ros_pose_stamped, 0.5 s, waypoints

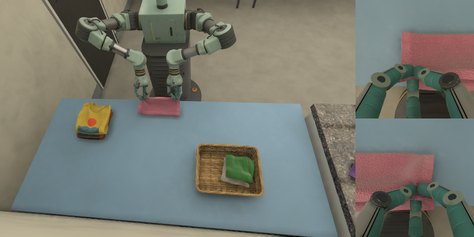R 493 -103 893, 44 0 -90, -45 -87 -22, 4, tips 0 -6 148, 9 8 148, -10 8 148. L 491 96 899, 44 0 -90, 45 -87 22, 0, tips 0 5 147, 7 -4 148, -7 -7 148. Base. Camera 1166 228 1835, -49 -10 -87, -8 99 -7
right_pose: {position: {x: 0.4934, y: -0.1031, z: 0.8926}, orientation: {x: -0.941, y: 0.253, z: -0.218, w: 0.056}}
right_gripper: {position: 0.0042}
right_thumb: {thumb_x: 0.0000, thumb_y: -0.0057, thumb_z: 0.1478}
right_index: {index_x: 0.0092, index_y: 0.0079, index_z: 0.1477}
right_middle: {middle_x: -0.0098, middle_y: 0.0077, middle_z: 0.1479}
left_pose: {position: {x: 0.4908, y: 0.0958, z: 0.8986}, orientation: {x: 0.942, y: 0.250, z: 0.219, w: 0.057}}
left_gripper: {position: 0.0000}
left_thumb: {thumb_x: 0.0000, thumb_y: 0.0054, thumb_z: 0.1471}
left_index: {index_x: 0.0071, index_y: -0.0044, index_z: 0.1482}
left_middle: {middle_x: -0.0065, middle_y: -0.0071, middle_z: 0.1475}
base: {forward: 0.0000, left: 0.0000, turn_left: 0.000}

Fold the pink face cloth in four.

right_pose: {position: {x: 0.4887, y: -0.1033, z: 0.8892}, orientation: {x: -0.941, y: 0.253, z: -0.218, w: 0.056}}
right_gripper: {position: 0.0482}
right_thumb: {thumb_x: 0.0000, thumb_y: 0.0290, thumb_z: 0.1214}
right_index: {index_x: -0.0298, index_y: -0.0179, index_z: 0.1082}
right_middle: {middle_x: 0.0284, middle_y: -0.0159, middle_z: 0.1093}
left_pose: {position: {x: 0.4865, y: 0.0960, z: 0.8947}, orientation: {x: 0.941, y: 0.251, z: 0.219, w: 0.060}}
left_gripper: {position: 0.0495}
left_thumb: {thumb_x: 0.0000, thumb_y: -0.0273, thumb_z: 0.1216}
left_index: {index_x: -0.0307, index_y: 0.0183, index_z: 0.1075}
left_middle: {middle_x: 0.0307, middle_y: 0.0172, middle_z: 0.1084}
base: {forward: 0.0002, left: 0.0000, turn_left: 0.000}
